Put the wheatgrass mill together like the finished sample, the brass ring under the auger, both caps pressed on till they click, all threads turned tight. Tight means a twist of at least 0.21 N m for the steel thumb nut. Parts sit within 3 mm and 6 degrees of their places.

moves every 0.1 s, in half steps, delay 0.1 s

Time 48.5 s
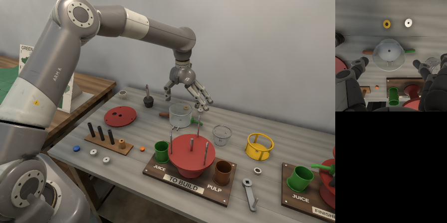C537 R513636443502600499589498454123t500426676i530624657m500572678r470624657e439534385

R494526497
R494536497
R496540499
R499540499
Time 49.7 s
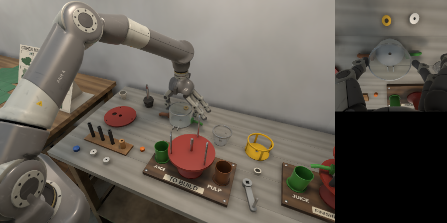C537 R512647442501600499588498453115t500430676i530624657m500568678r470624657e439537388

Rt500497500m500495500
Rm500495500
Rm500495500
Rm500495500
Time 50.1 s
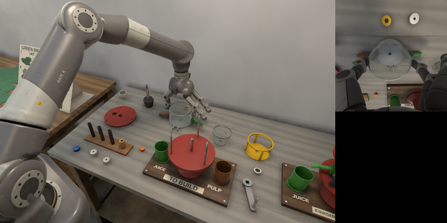C537 R512647442501600499588498453112t500428676i530624657m500563678r470624657e439537388

Rm500495500
Rm500495500
Rt500505500i500500501m500496500r500499501
Rt500510500i500498502m500491500r500496504
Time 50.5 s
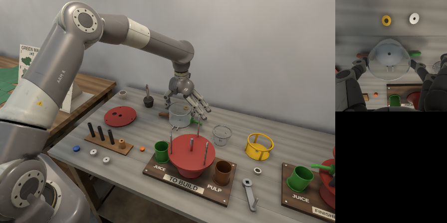C537 R512647442501600499588498453107t500427676i530624657m500558678r470624657e439537388

Rt500515501i500493506m500483500r500493506
Rt500516501i500490508m500478499r500493506
Ri500492506r500492506
Rt500518500i500496503m500475498r500492506
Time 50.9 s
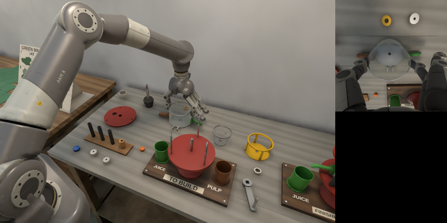C537 R512647442502600499588498453103t500431676i530612667m500557678r470618663e439537388

Ri500498501r500492506
Rr500492505
Ri500501499m500476498r500492505
R500498500r500492505
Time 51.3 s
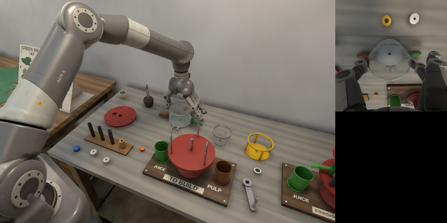C537 R512648442502600499588498453102t500432676i530604673m500557678r470607670e439537388

R500490500r500492504
R500478500
R500448497500498500500
R500418492500492500500r500496502
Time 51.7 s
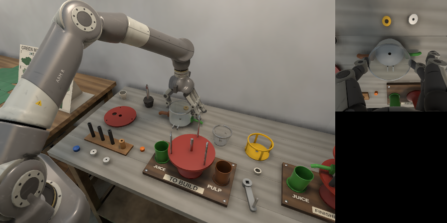C537 R512642442502600499589498454102t500432676i530603673m500558678r470599675e439535386

R500398480501476501500
R501392467501460501500e491442452
R503390455500446500500
R500390446499434501500
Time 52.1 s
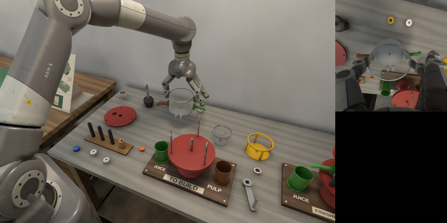C537 R512622437502600500597498474103t500432675i530603673m500558678r470596676e437526379

R501390442499430501500
R504392442499430501500
R504398442497430500500
R503410441497430500500
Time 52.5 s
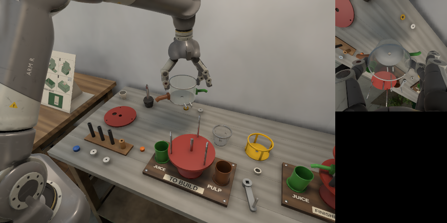C537 R512599425502600501596498527103t500432675i530603673m500558678r470595676e436512363

R501438442499430501500
R504466442499428501500
R503486443499430501500
R503496443499430501500
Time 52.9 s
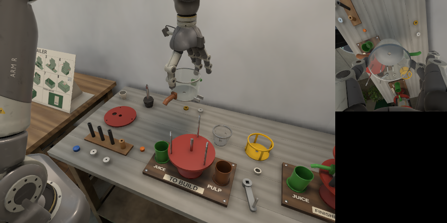C537 R513587412502600502568497573103t500432675i530603673m500558678r470595676e436504350

R503500443497430500500
R503500443497430500500
R503498443500432500500
R503498443500432500500
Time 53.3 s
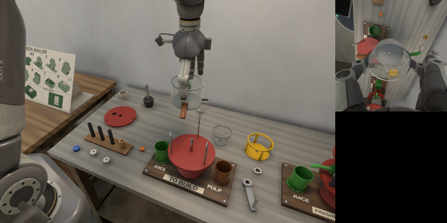C537 R514587398501600502515498599103t500432675i530603673m500558678r470595676e435499338

R501498442499430501500
R503498443499430501500
R504498442499430499500
R504498442499430499500
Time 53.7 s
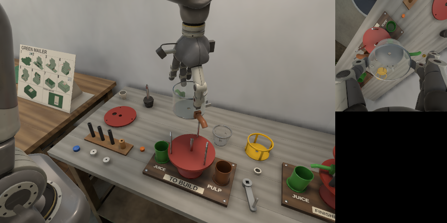C537 R514587385500600502462498592103t500432675i530603673m500558678r470595676e434497330

R501498445499432501500
R503500446499434501500
R503502452500442500500
R501508462500452500500
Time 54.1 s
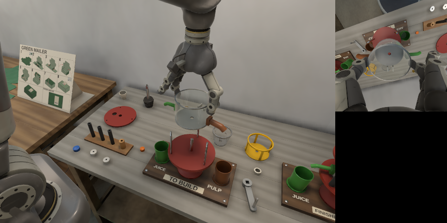C537 R515587373499600502422498563103t500432675i530603673m500558678r470595676e432495325

R500524477499470499500
R501542490497486500500
R500554497
R501554499500500500500
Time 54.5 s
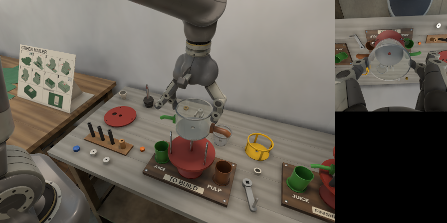C537 R515594370498600501414498550103t500432675i530603673m500558678r470595676e432495325

R500536497
R500516500
R500506500
hold
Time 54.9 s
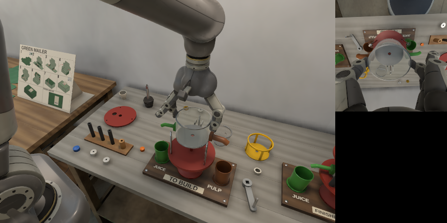C537 R515601370498600501414498551103t500432675i530603673m500558678r470595676e435496327

hold
hold
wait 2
R500500500503500500500
R501504499504500501500
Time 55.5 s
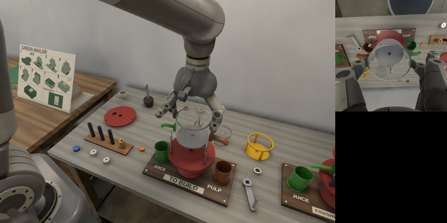C537 R515601370498600501414498551103t500432675i530603673m500558678r470595676e435496327

R501506499504500501500
R500508500
R499508501
R500506500
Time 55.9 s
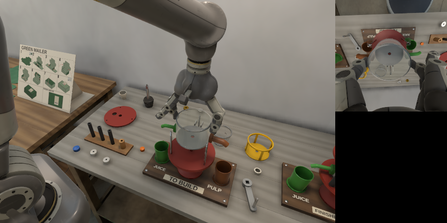C537 R515603370498600503414496551103t500432675i530603673m500558678r470595676e435496327

R500506500
R499508499
R499508499
R500506500
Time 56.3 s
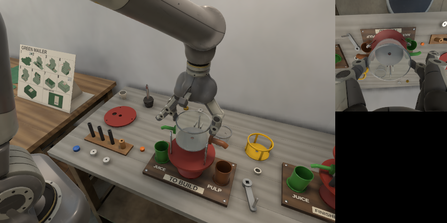C537 R515605370498600503414496551103t500432675i530603673m500558678r470595676e436496327

R500508500
R500510500
R500510500
R500508500
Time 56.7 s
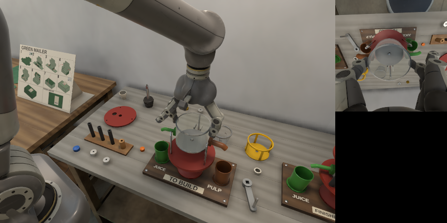C537 R515608370498600503414496551103t500432675i530603673m500558678r470595676e436497328

R500508500
R500510500
R500510500
R500510500
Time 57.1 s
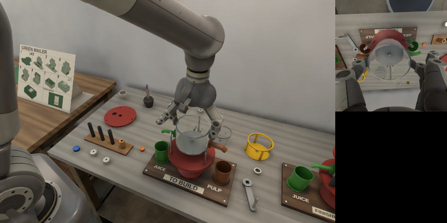C537 R515610370498600503414496551103t500432675i530603673m500558678r470595676e437497328

R499508499
R499508499e500500508
R500510500
R501510501
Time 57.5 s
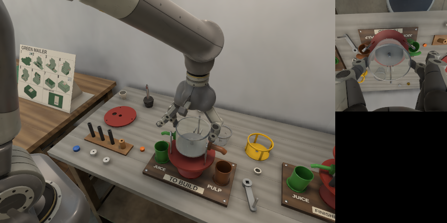C537 R515612370498600503414496551103t500432675i530603673m500558678r470595676e438497329

R501510499
R500508500
R500508500
R500510500
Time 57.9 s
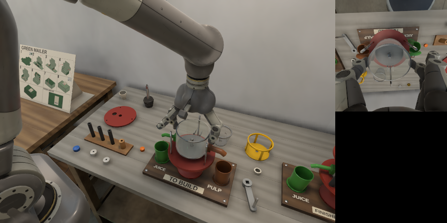C537 R515614370498600503414496551103t500432675i530603673m500558678r470595676e438498331

R500510500
R500510500
R499510499
R499510499
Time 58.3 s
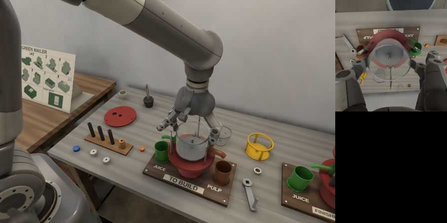C537 R515617370498600503414496551103t500432675i530603673m500558678r470595676e439498331

R500508500
R500508500t500513501i500504498m500482499r500499500
R500506500t500504501i500501499m500494500r500499500
Rt500499500i500499500m500501500r500501500
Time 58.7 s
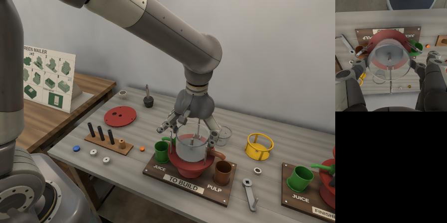C537 R515619370498600503414496551104t500431676i530605672m500558678r470594676e440498332

Rt500498500i500499501m500502500r500501500
Rt500497500m500503500
hold
Rt500497500i500502499m500503500r500503498
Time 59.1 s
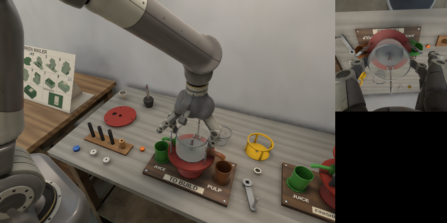C537 R515619370498600504414496551109t500429676i530604673m500561678r470596676e440498332

Ri500510493m500509500r500514492
Ri500514490r500520488
Rt500501500i500510493r500519488
Ri500506496r500515489
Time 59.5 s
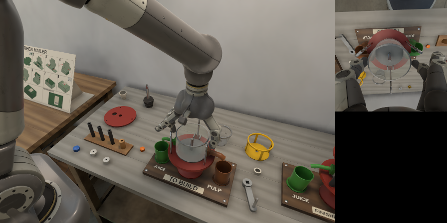C537 R515619370498600503414496551120t500427675i530615665m500569678r470614666e440498332

Ri500509492r500510492
Rt500501500i500505495
R500498500r500503497
R500492500i500503497r500502498
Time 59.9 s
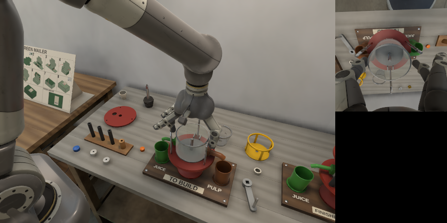C537 R515619370498600503414496551119t500428676i530617663m500570678r470623658e440498332

R500480500
R497454500i500505496
R493434501500502500500t500504500i500509492m500496500
R477430509500506500500t500512500m500488500
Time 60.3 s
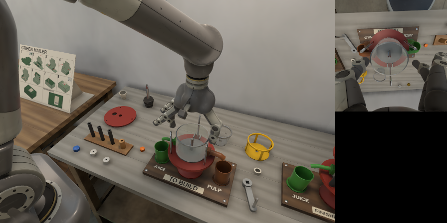C537 R515612370498600504414496551118t500428676i530617664m500570678r470624657e438497330

R458440520499510501500m500488500
R429462534500516503500t500509500m500488500
R407484543500520503500t500505500m500488500
R395496546499522501500t500505500m500488500
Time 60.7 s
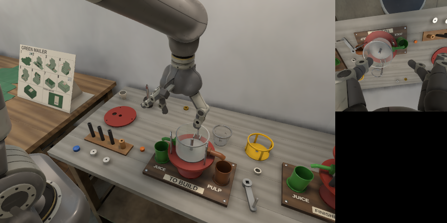C537 R500601377498600504421496561091t500439676i530620661m500554678r470624657e427494322

R391500547500522503500t500506500m500488500
R390500548500524503500t500508500m500488500
R390500548500524503500t500509500m500488500
R388504550501524501500t500511500m500488500
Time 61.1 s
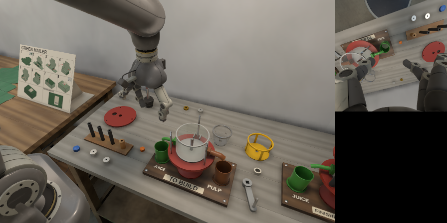C537 R479601386498600504431496572072t500446676i530620661m500541678r470624657e420492317

R390512548503524503500t500512500m500488500
R391528547501524504500t500512500m500495500
R394546547501522504500t500512500m500495500
R401564546501520501500t500512500m500497500
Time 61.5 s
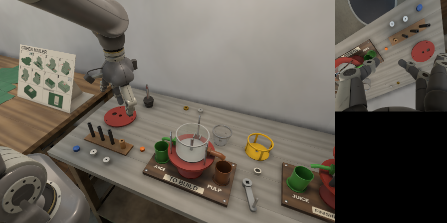C537 R452607398498600505447494585046t500460676i530620661m500530678r470624657e416492315

R412576540501520501500t500504500m500499500
R434584530503516503500t500503499i500504497m500492498r500498502
R455584520503510503500t500504500i500505496m500499500r500501500
R476574510t500505500
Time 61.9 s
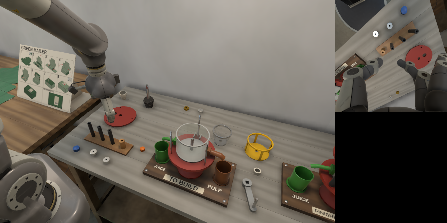C537 R437622404498600505457494590036t500466676i530622660m500525677r470624657e418493323

R493556504
R501534501t500502499i500501499m500496499r500499501
R503516500t500506498i500498502m500489497r500497502
Rt500501500i500502498m500501500r500502498
